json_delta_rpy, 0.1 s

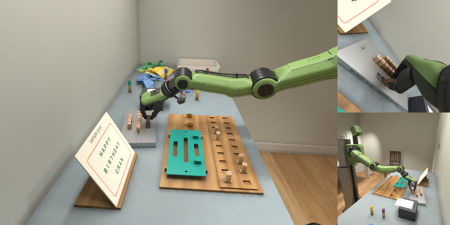R 719 -505 52, 3 -33 -94, 96 -26 13, 2, tips 16 34 124, 16 57 126, 7 45 63, -11 43 56. Base. Camera 929 347 482, -30 -86 -42, -95 32 3

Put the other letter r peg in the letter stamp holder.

{"arm": {"position": {"x": 0.3, "y": 0.1, "z": -2.2}, "grip": 0.00}}
